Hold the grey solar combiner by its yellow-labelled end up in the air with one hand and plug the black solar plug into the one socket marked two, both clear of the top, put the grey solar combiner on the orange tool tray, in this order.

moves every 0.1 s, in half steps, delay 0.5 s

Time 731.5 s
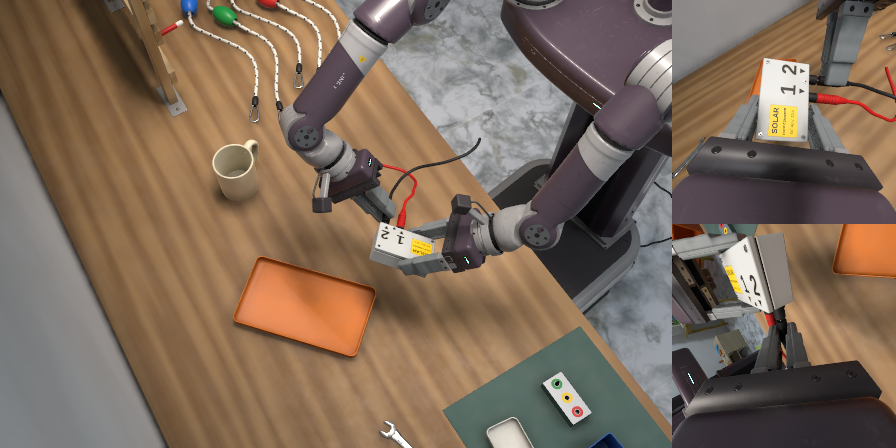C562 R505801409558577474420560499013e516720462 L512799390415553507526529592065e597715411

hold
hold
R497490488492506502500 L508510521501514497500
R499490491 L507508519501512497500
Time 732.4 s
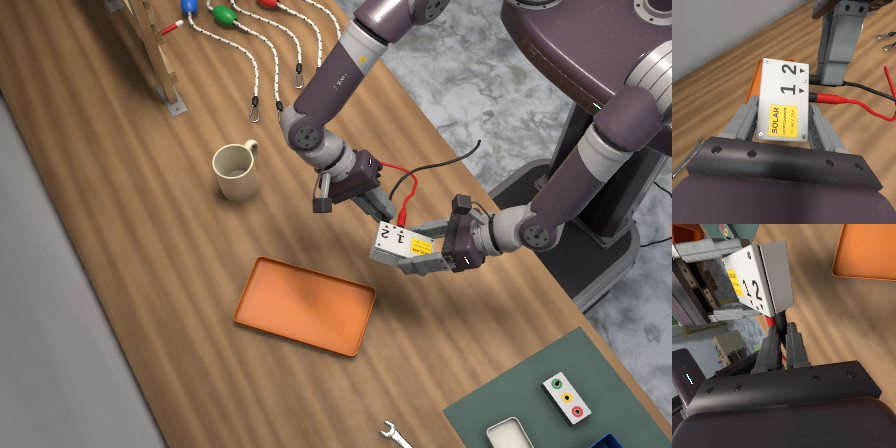C562 R505801409557577473420559499013e516720462 L512799391415552509527528592065e597715411

R503494505
hold
R499496503
hold
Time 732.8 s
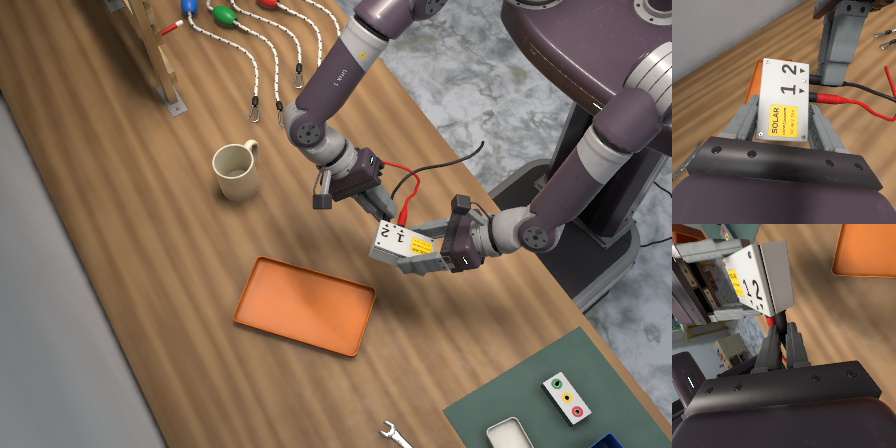C562 R505801409557577471420560501013e517718463 L512800391416553511529528591065e597715410

hold
hold
R502496503500500500500 L503498498500498500500
R503498505 L503496498498498501500
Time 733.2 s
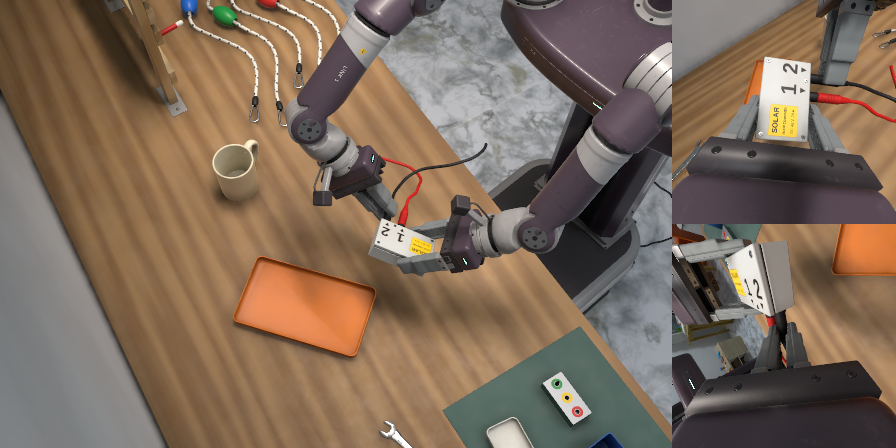C562 R506801410556577469420560502013e517716464 L512800391416553511530528591064e596715410

R503498505500502500500 L501496497
R504498507 L500496496
hold
L501496495500496500500
hold
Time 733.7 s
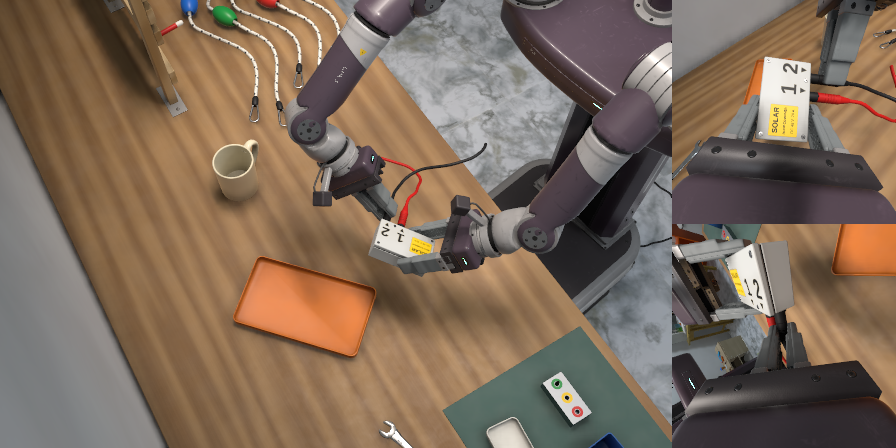C562 R506801410557577470420560502013e517717464 L512800391416553511529528592064e596715410

hold
R501500502 L501496497
R502500499499498498510
R502500499500500500508
R502498499500500500500
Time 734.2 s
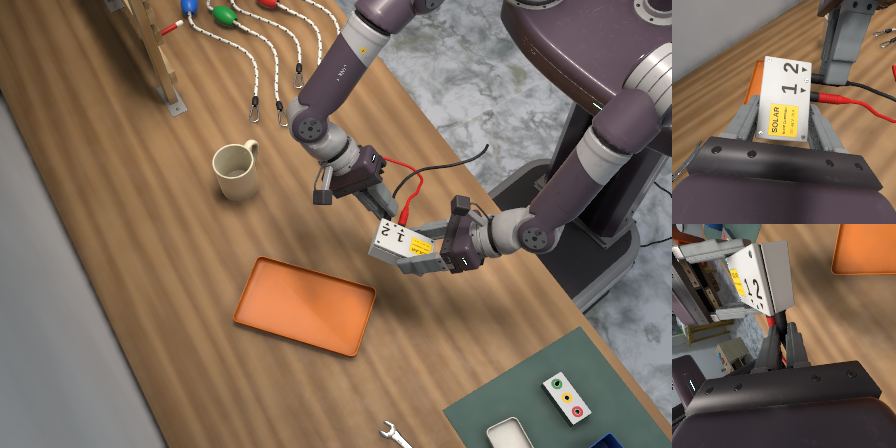C562 R506801410556577469420560503013e517716464 L512800391416553511530528591064e596715410

hold
R501496502
R496490505
R492482510
R484470516
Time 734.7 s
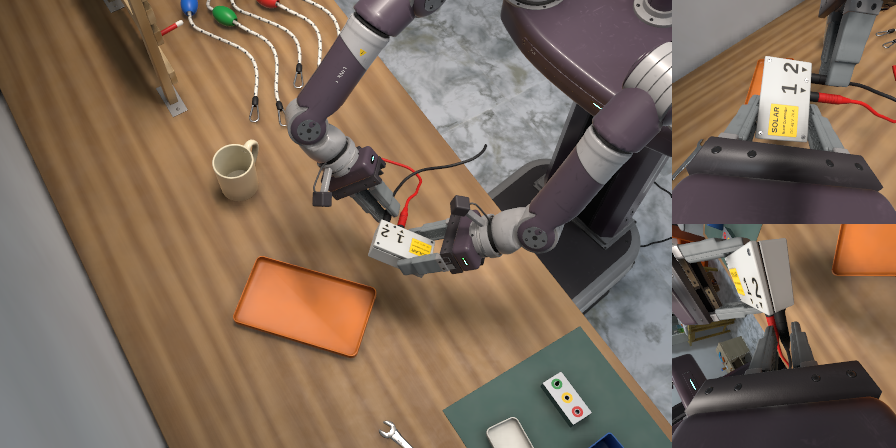C562 R506801409557576469420560502021e517717464 L511800390416553510528528592064e596715410

R478456525 L500498500
R479444538 L492502498503496498500
R484438551 L481510495506490494500
R492440565500502500500 L465520488508484490500
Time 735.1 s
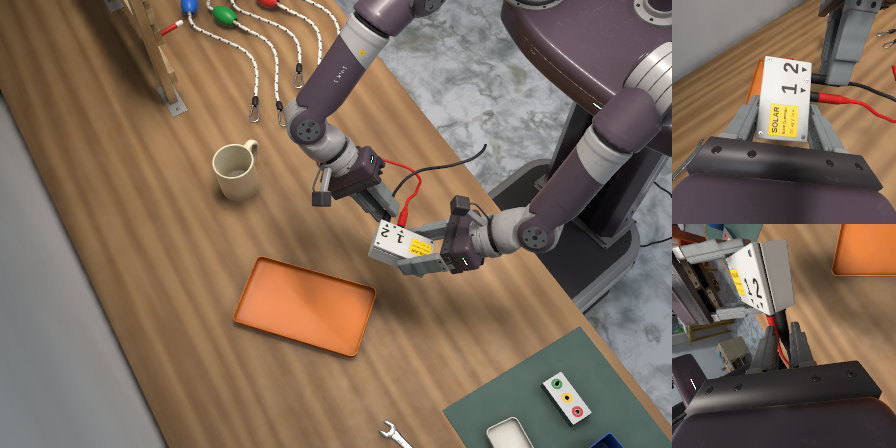C562 R505800409557576469420560502021e517717464 L511800390416553510528528592064e596715410

R497444576502506499500 L449530481512476486500
R502456585502510499500 L436538478517470481500
R505466590502514499500 L426544474517466478500
R506472592502516499500 L425548472517464478500
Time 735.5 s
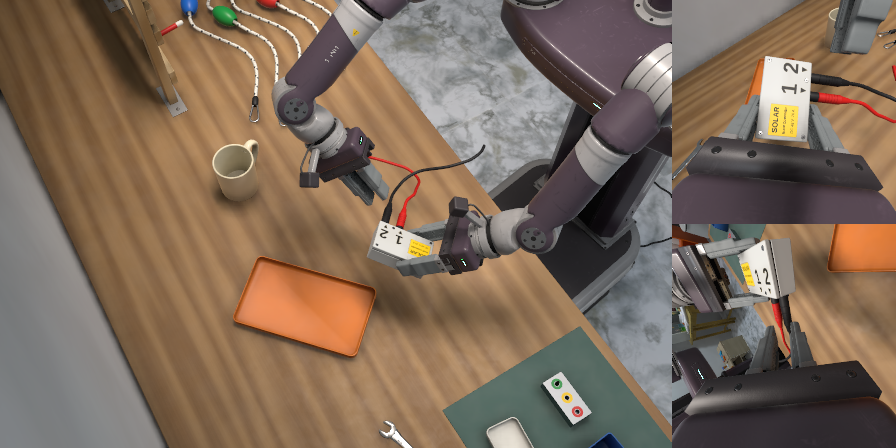C562 R501791415557576469420560502021e516711468 L510800390416554509528527592064e596716410

R506478587502516499500 L432548475517466481500
R507484570502512499500 L438548479514472485500
R507488547502508499500 L449546481510480489500
R504492523 L466544486506488494500
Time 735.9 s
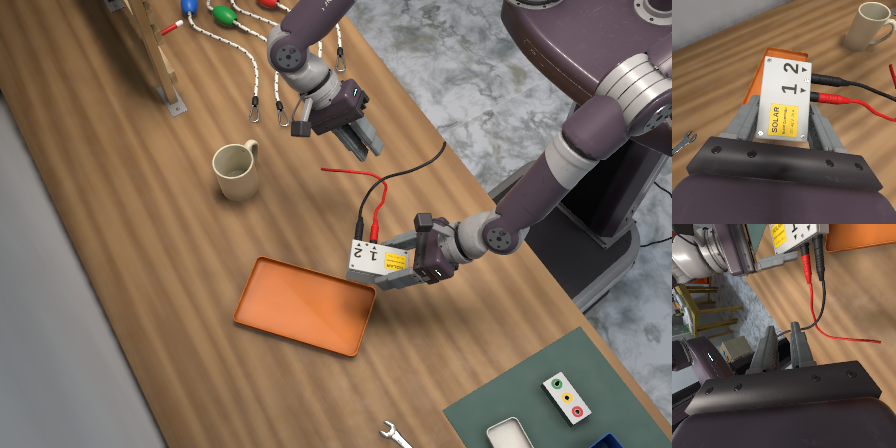C562 R499780430555576466420560506021e518698479 L499807386422563502514515598064e586720409

L478538490502494499500
L487528494
L493518497
L499508498500500500500
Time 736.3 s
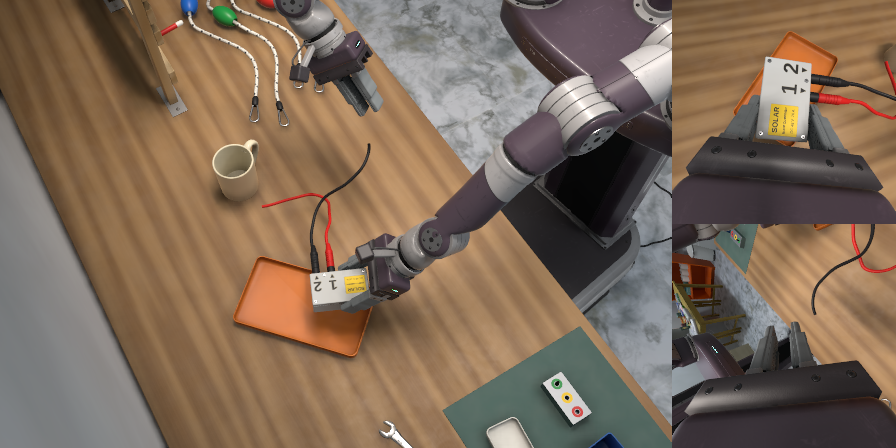C562 R499775448550576459422560516021e522688491 L484819381434575493492502600064e568727406

hold
L503496501
hold
hold
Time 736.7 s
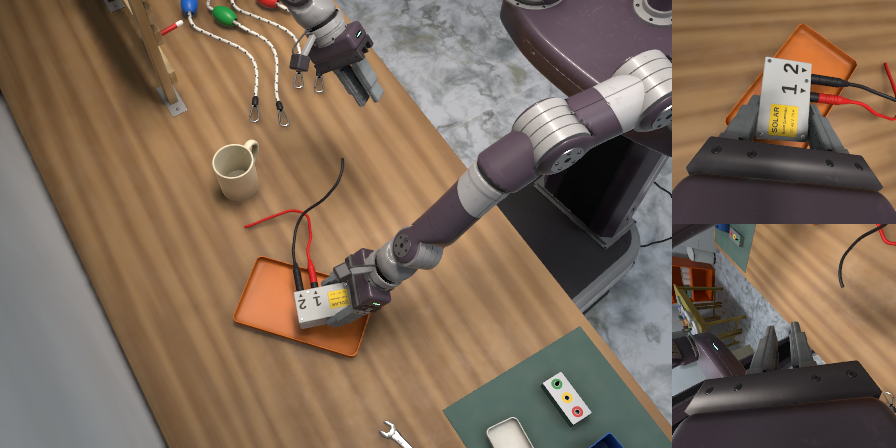C562 R499775451550576459422560517021e523687493 L478828378437577491486500599064e562737404

hold
L504496500
L506496499
L506496499
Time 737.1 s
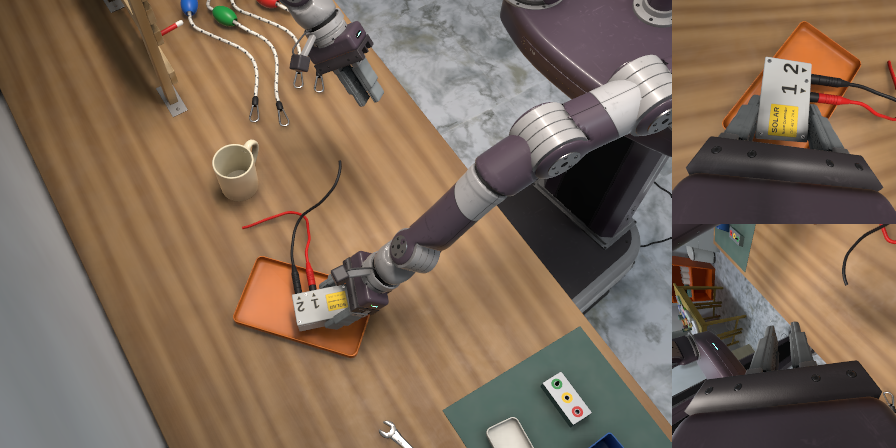C562 R500775451550576459422560517021e523687493 L477830378437577491486500599064e561739404

hold
hold
L504500502501496502500
L504506507499492503500
L505514509497488502500
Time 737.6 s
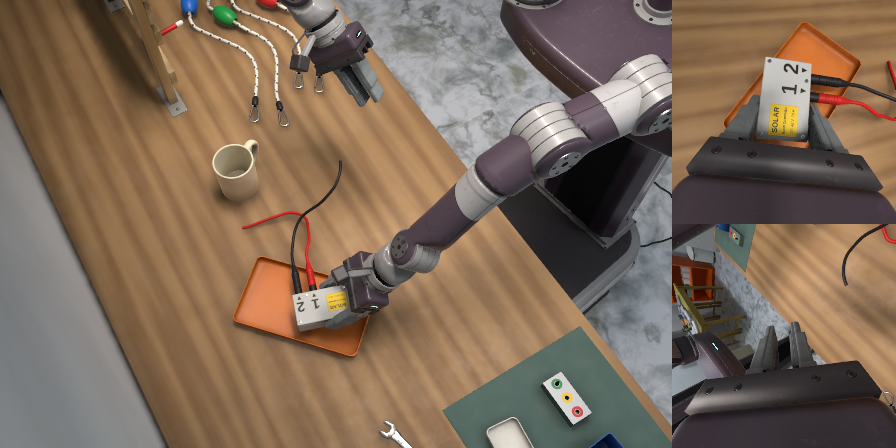C562 R500775451550576459422560517021e522687493 L477829378437577491486500599064e561738404

L506520510498486501500
L506522510498488501500
L507520508
L505514504
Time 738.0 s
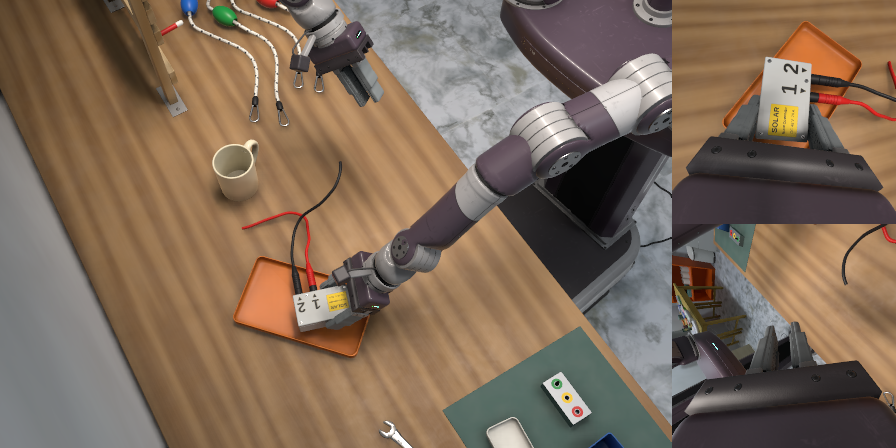C562 R500775451550576459422560517021e522687493 L477830378437577490484500599064e561739404

L503510501501498502500
hold
L504502500
L504502500
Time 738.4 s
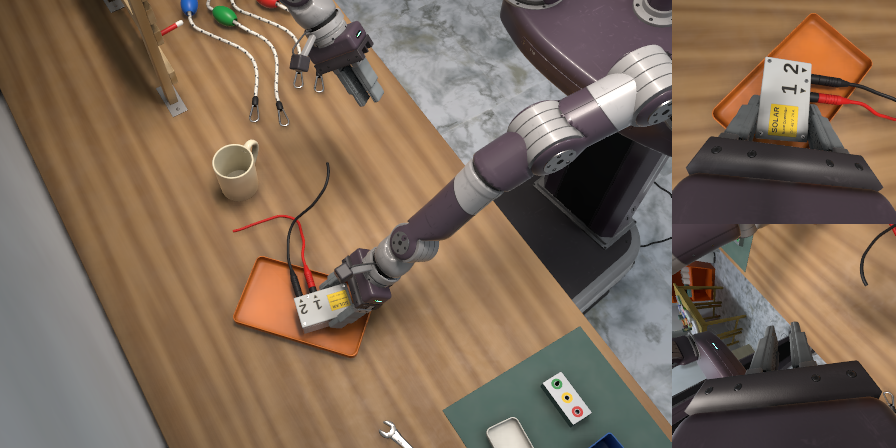C562 R499775451550576459422560517021e522687493 L478835380438576483476502597064e562743408

hold
hold
hold
L504500500496500498518
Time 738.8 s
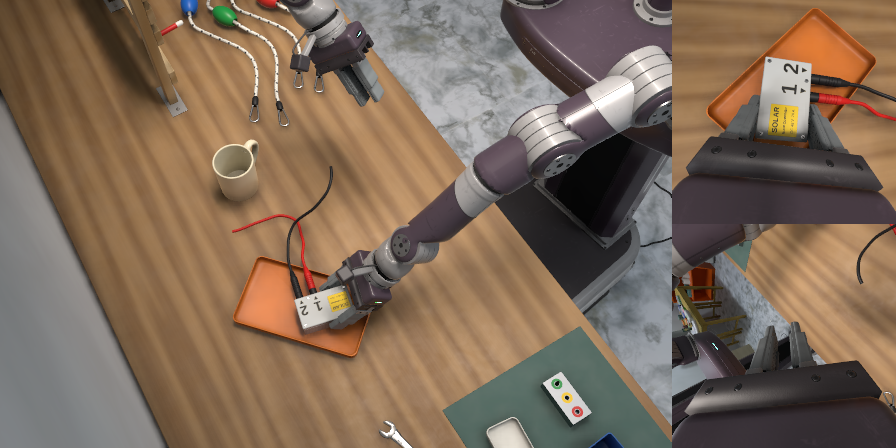C562 R500775451550576459422560517021e522687493 L478837380437576483475501597064e562746409

hold
hold
L504496502500500500500
hold
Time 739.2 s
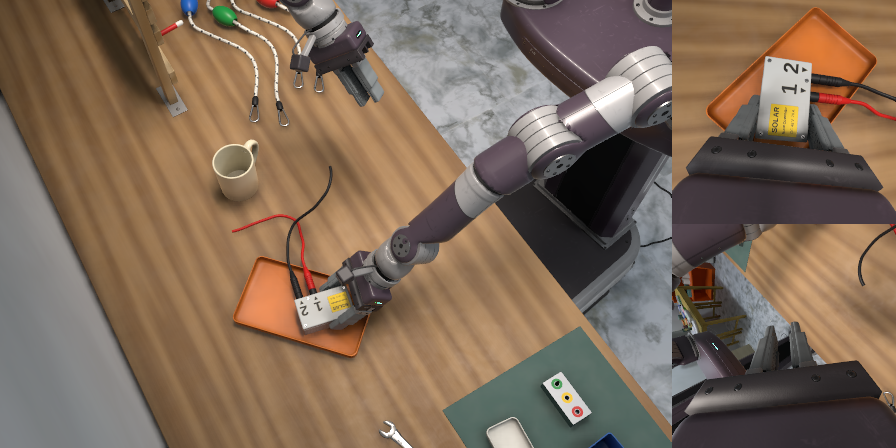C562 R500775451550576459422560517021e522687493 L478837380437576483475501597064e562746409

L508488502
L511480503
L516464504
L525452506
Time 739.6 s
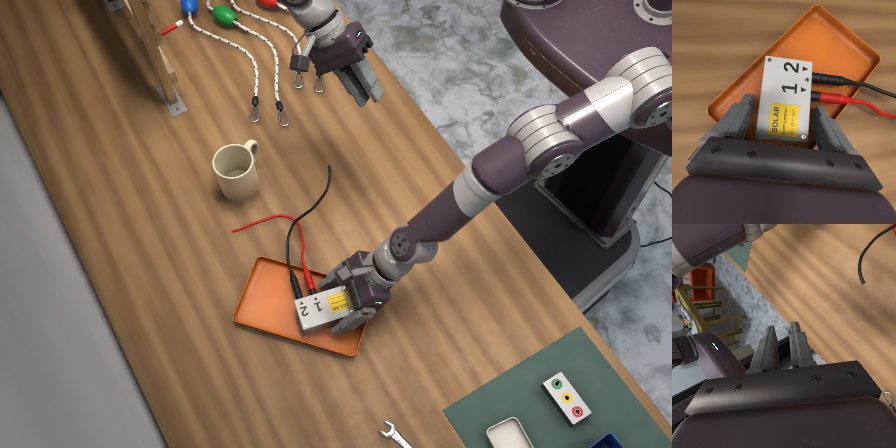C562 R499775451550576459422560517021e522687493 L478838380438576482475502597082e562746409

L536440509
L545434513
L553430515
L556434516
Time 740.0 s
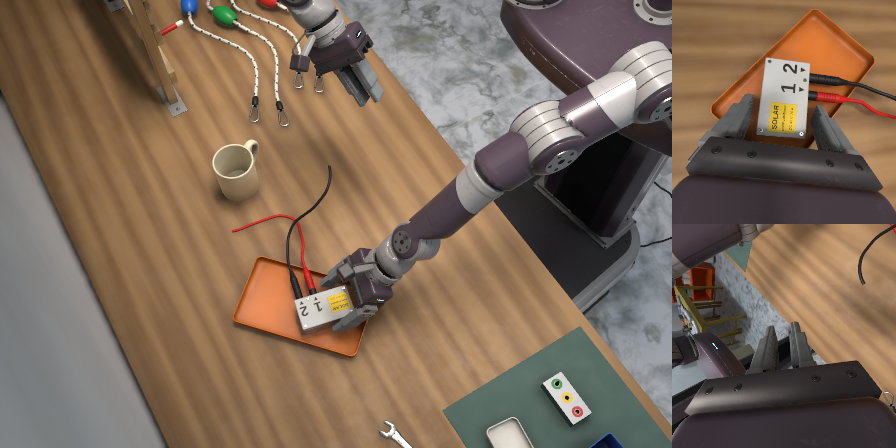C562 R499775451550576459422560517021e522687493 L479835381438576482475502597082e562744409

L547446512
L533464508
L518484503
L508496502
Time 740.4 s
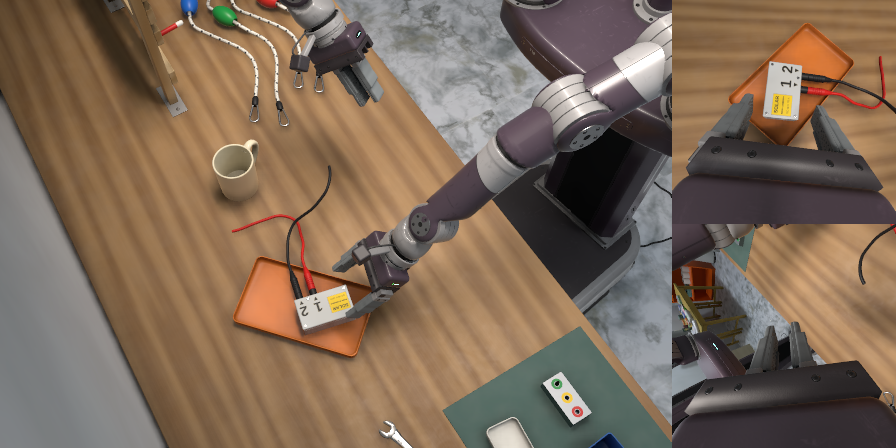C562 R500775451550576459422560517021e522687493 L486822383437576482475502597082e569732411

hold
hold
L504498500
hold
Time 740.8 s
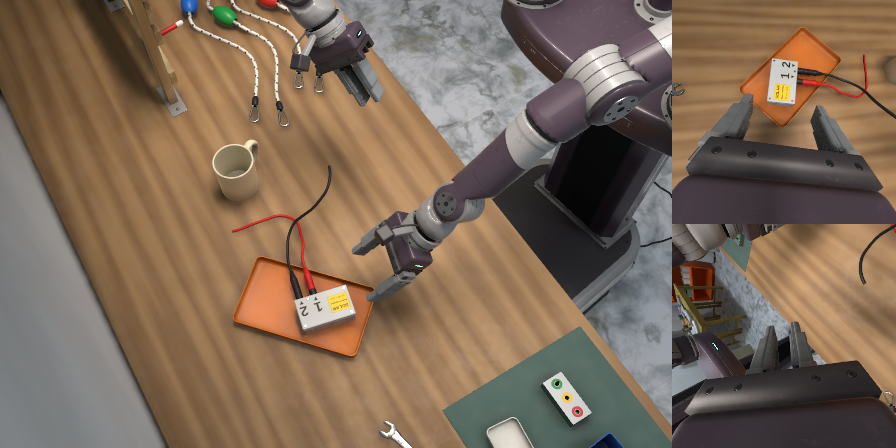C562 R500775451550576459422560517021e522687493 L494811385437576482475502597082e578721414

hold
hold
hold
hold
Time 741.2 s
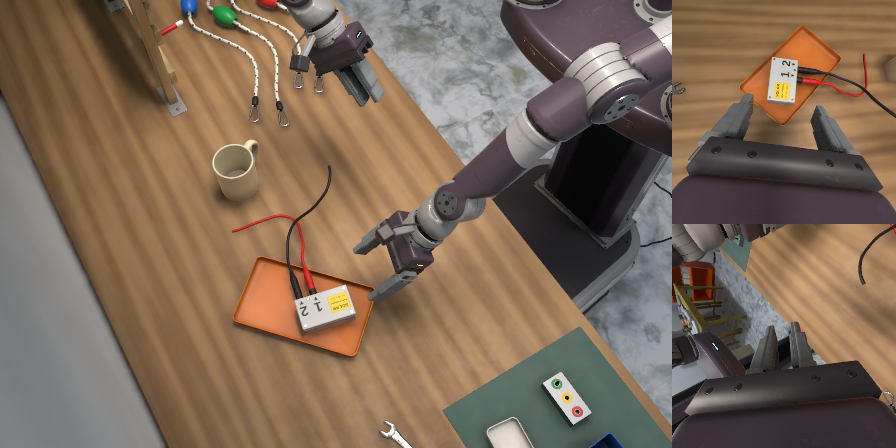C562 R500775451550576459422560517021e522687493 L495811385438576482475502597082e578720414

hold
hold
hold
hold
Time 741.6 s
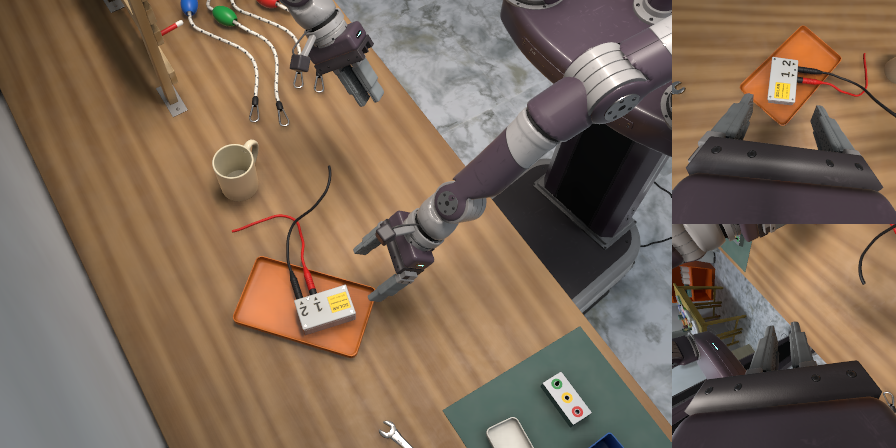C562 R500775451550576459422560517021e522687493 L495811385438576482475502597082e578719414

hold
